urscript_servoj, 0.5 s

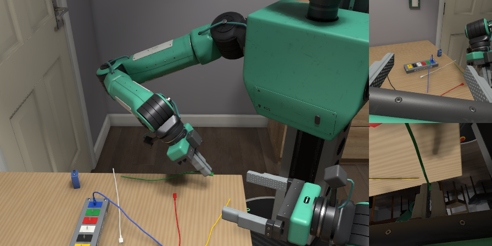R joints 53 52 -62 128 -80 77 129, 375 -112 66, -30 54 -79, -87 -49 -1, 4. L joints 28 21 -7 116 94 -71 137, 553 99 243, 21 -97 -7, -97 -20 -13, 110. Torso joints 553. Camera 969 322 699, -64 -54 -55, -64 77 -1
servoj([0.9237, 0.9114, -1.0752, 2.2374, -1.3907, 1.3361, 2.2446]) # right
rq_move(246) # right
servoj([0.4919, 0.3703, -0.1196, 2.0284, 1.6365, -1.2347, 2.3982]) # left
rq_move(0) # left
set_torso([0.553])

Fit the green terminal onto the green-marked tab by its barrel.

servoj([1.3063, 0.7796, -1.1821, 2.1367, -1.5429, 1.7702, 2.3273]) # right
rq_move(255) # right
servoj([0.4920, 0.3707, -0.1197, 2.0298, 1.6362, -1.2347, 2.3993]) # left
